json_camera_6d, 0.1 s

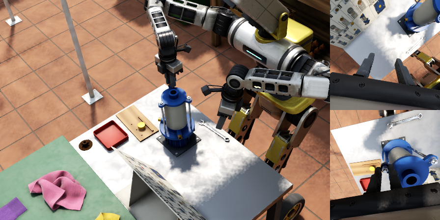R 23 -109 1724, 10 70 71, 64 50 -58, 18. L 191 33 1483, -15 64 75, 26 -71 65, 50. Base. Camera 1438, -10 -69 -71
{"right": {"position": [0.023, -0.109, 1.724], "rotation": [0.760, -0.514, 0.399, 0.643, 0.502, -0.579], "gripper": 0.018}, "left": {"position": [0.191, 0.033, 1.483], "rotation": [-0.953, -0.298, 0.058, 0.262, -0.710, 0.654], "gripper": 0.050}, "base": [0.000, 0.000, 0.000]}

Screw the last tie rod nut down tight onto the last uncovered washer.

{"right": {"position": [0.023, -0.109, 1.723], "rotation": [0.629, -0.598, 0.497, 0.771, 0.398, -0.496], "gripper": 0.018}, "left": {"position": [0.191, 0.032, 1.483], "rotation": [-0.953, -0.299, 0.058, 0.262, -0.709, 0.654], "gripper": 0.050}, "base": [0.000, 0.000, 0.000]}
